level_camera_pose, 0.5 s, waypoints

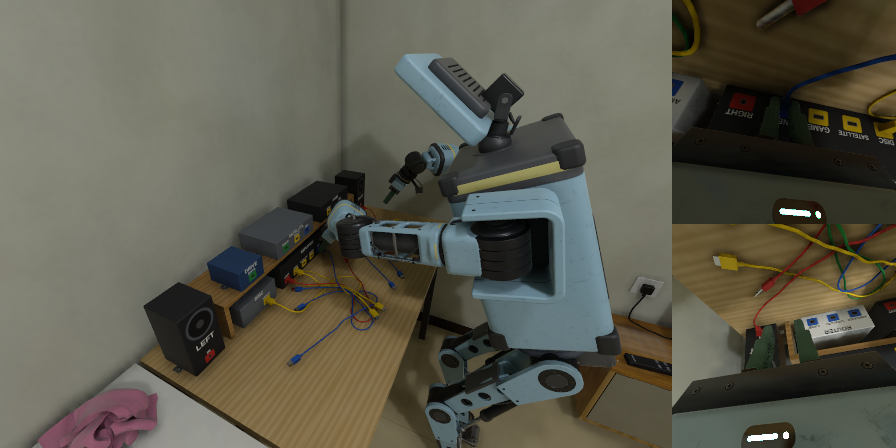R 222 566 1246, -44 87 23, -46 0 -89, 28. L -62 672 1023, -46 85 24, -46 1 -89, 13. Base. Camera 706, -1 48 88, 100 1 0
R556641562456587523454500411028 L485668506454585524454501411013 B500500500

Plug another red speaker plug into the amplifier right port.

R554650565472587541418500443028 L488662502454585524454501411029
